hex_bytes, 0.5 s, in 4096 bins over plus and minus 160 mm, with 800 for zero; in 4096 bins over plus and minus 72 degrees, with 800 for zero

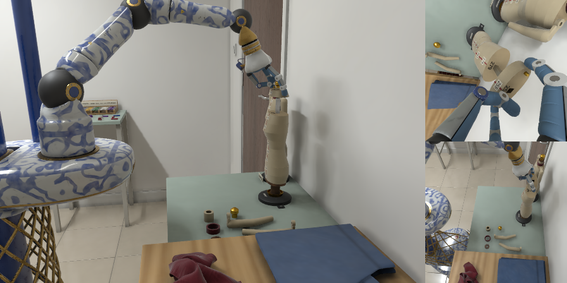R 189 148 1159, 40 92 6, 91 -40 10, 91, tips 0 28 101, 59 29 148, -60 31 147. Base. Camera 533, 0 26 97, 100 2 0

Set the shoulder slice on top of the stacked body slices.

8067C4887800800800762800800800800800800800800800800800800
